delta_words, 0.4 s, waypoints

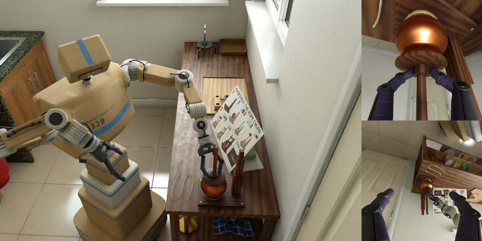R -252 889 772, 52 85 11, -21 0 98, 115, tips 0 -66 146, 0 65 147. L 128 1122 911, 26 71 -66, 92 2 39, 32, tips 0 24 146, 0 -24 147. Base. Camera 1273, -2 65 76, 100 3 0

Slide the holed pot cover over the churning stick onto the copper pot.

R close 23t500512500i500487500 L up 2 near 1 close 13t500499499i500502499 B500500500
